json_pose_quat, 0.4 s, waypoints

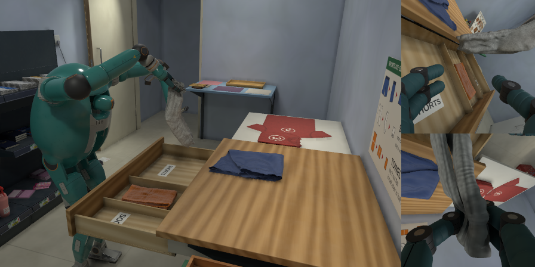R 564 -42 1183, 51 51 -69, -55 81 19, 0, tips 0 -7 146, 12 4 148, -12 6 147. L 499 161 952, 47 -87 -14, -46 -37 81, 59, tips 0 39 145, 12 -38 147, -12 -37 147. Base. Camera 1070 -1405 1476, -26 91 -33, 96 28 3
{"right": {"position": [0.564, -0.042, 1.183], "rotation": [0.336, -0.236, 0.890, 0.198], "gripper": 0.000, "thumb": [0.000, -0.007, 0.146], "index": [0.012, 0.004, 0.148], "middle": [-0.012, 0.006, 0.147]}, "left": {"position": [0.499, 0.161, 0.952], "rotation": [0.558, 0.753, -0.046, 0.346], "gripper": 0.059, "thumb": [0.000, 0.039, 0.145], "index": [0.012, -0.038, 0.147], "middle": [-0.012, -0.037, 0.147]}, "base": [0.000, 0.000, 0.000]}

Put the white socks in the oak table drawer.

{"right": {"position": [0.568, -0.029, 1.196], "rotation": [0.459, -0.364, 0.761, 0.277], "thumb": [0.000, 0.020, 0.130], "index": [0.012, -0.019, 0.135], "middle": [-0.012, -0.016, 0.136]}, "left": {"position": [0.507, 0.148, 0.934], "rotation": [0.544, 0.747, -0.109, 0.365], "gripper": 0.060, "index": [0.012, -0.037, 0.147]}}
